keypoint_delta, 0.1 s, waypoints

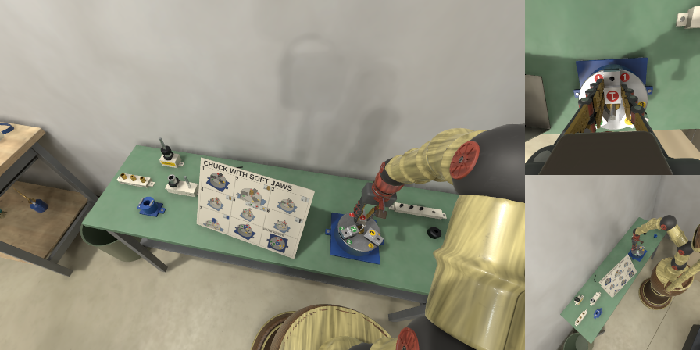R 377 812 403, 0 100 0, 98 0 -20, 29. Base. Camera 922, 0 81 59, 100 0 0

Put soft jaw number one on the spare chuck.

R500500500490499503510499499 B500500500
